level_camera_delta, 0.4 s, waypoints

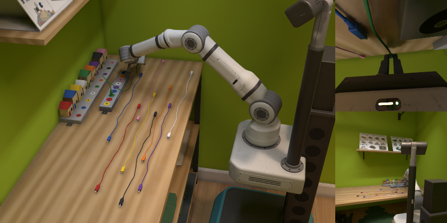R -159 1043 1949, 17 58 79, -97 -2 22, 10. Base. Camera 1080, -1 57 82, 100 1 0

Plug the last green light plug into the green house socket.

R493403480474532538490
